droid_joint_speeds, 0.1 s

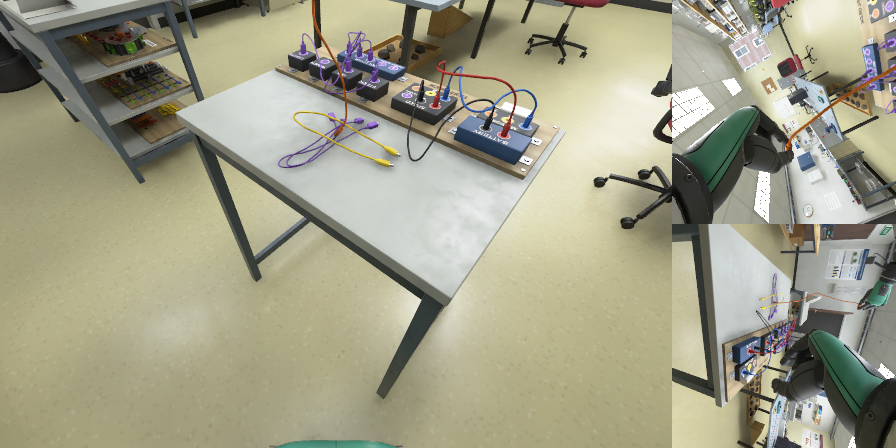R joints 93 100 -69 108 124 -50 -97, 518 -419 223, 76 -14 -64, 18 98 -1, 13, tips 15 27 124, 15 67 125, 6 43 74, -10 40 66, -21 39 59. L joints 121 18 -80 61 57 -45 -43, 764 55 457, 91 34 -23, -35 94 1, 0, tips 14 -36 124, 16 -57 126, 6 -45 64, -10 -43 57, -22 -42 51. Torso joints 199. Base. Head 0 40. Camera 162 0 401, 64 0 -77, 0 -100 0

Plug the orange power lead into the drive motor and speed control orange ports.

[0.00, 0.00, 0.00, -0.01, 0.00, 0.00, 0.00, 0.86, 0.000, 0.000, 0.000, 0.000, 0.000, 0.000, 0.000, 0.000, 0.000, 0.000, 0.000, 0.000, 0.000, 0.000, 0.000, -0.16, 0.13, 0.10, -0.27, 0.31, 0.25, -0.57, 1.00, 0.000, 0.000, 0.000, 0.000, 0.000, 0.000, 0.000, 0.000, 0.000, 0.000, 0.000, 0.000, 0.000, 0.000, 0.000, 0.000, 0.000, 0.000, 0.00, 0.00, 0.00]
